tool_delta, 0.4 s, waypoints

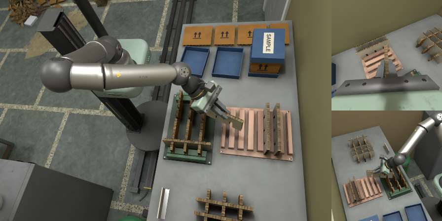R 53 763 350, 62 67 -41, -55 -1 -84, 9. Camera 1797, -19 88 44, 98 21 0

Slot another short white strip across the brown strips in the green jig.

R419529424535500469498
